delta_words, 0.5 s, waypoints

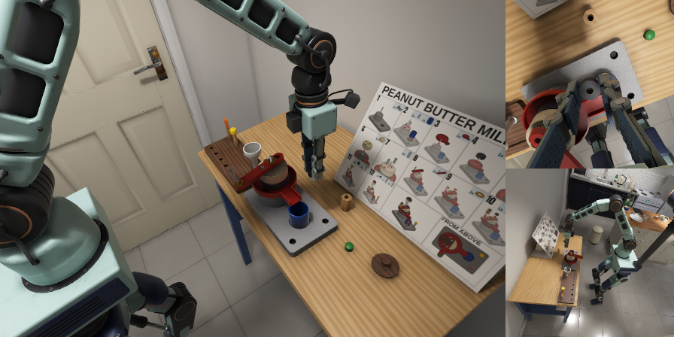R 72 470 498, 1 100 0, 34 -1 -94, 25. Base. Camera 640, -11 67 74, 99 16 0

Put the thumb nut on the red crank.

R left 82 up 54 away 45 cw 16 tipleft 1 close 7 B500500500
